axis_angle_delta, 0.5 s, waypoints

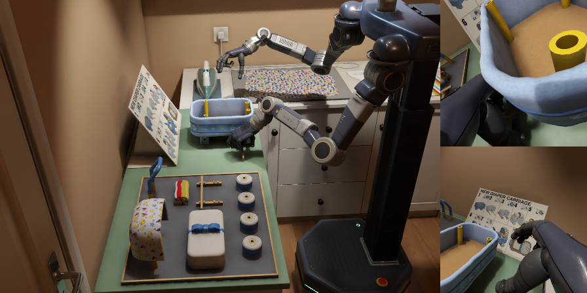R 548 -328 221, 27 55 -79, 91 13 40, 79, tips 15 0 125, 24 94 126, 6 94 125, -10 40 67, -22 39 60. L 520 -26 18, 1 -13 -99, -100 -9 1, 18, tips 17 -23 107, 17 -69 108, 7 -43 70, -10 -40 60, -22 -40 55. Base. Camera 603 1476 973, 0 -85 -53, -100 2 -3

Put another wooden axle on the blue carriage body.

right position: 0.0 0.0 0.0; gripper: 8.0; thumb: 0.0 0.0 0.0; index: 0.0 0.0 0.0; middle: 0.0 0.0 0.0; ring: 0.0 0.0 0.0; little: 0.1 0.0 -0.1
left position: -0.1 1.6 0.1; rotation: -0.99 -0.10 -0.12 4.3; gripper: 2.1; thumb: 0.1 0.1 -0.1; index: 0.0 -0.3 0.0; middle: 0.0 -0.1 0.4; ring: 0.0 0.1 0.4; little: 0.1 0.1 0.4
base: 0.0 0.0 0.0
